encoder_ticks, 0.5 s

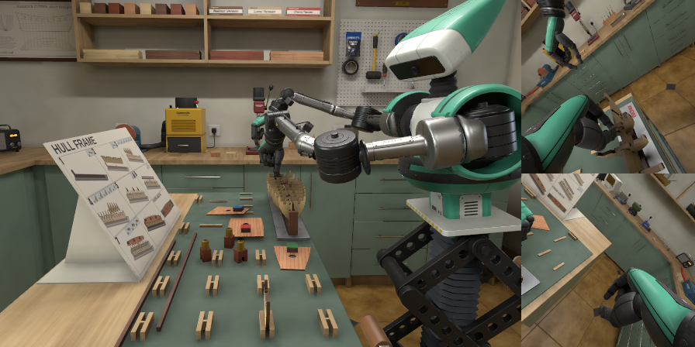R joints 85 78 -61 87 91 -71 -8, 547 -440 173, 0 0 -100, 96 29 0, 4, tips 15 33 124, 16 61 125, 6 44 74, -10 40 66, -21 39 60. L joints 85 0 -72 73 80 -64 -9, 482 -212 99, -1 -5 -100, -21 98 -5, 0, tips 15 -38 124, 16 -53 125, 7 -45 63, -10 -43 56, -22 -42 51. Torso joints 241. Base. Camera 442 970 335, 8 -98 -19, -100 -8 1
3017,2930,1356,3041,3089,1243,1953,4,15,33,124,16,61,125,6,44,74,-10,40,66,-21,39,60,3012,2052,1228,2883,2954,1325,1940,0,15,-38,124,16,-53,125,7,-45,63,-10,-43,56,-22,-42,51,241,0,0,2048

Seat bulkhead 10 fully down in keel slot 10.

3017,2930,1356,3041,3089,1243,1953,4,15,33,124,16,61,125,6,44,74,-10,40,65,-21,39,60,3009,2053,1227,2886,2951,1327,1941,0,15,-36,124,16,-55,126,7,-45,63,-10,-44,56,-22,-42,51,241,0,0,2048
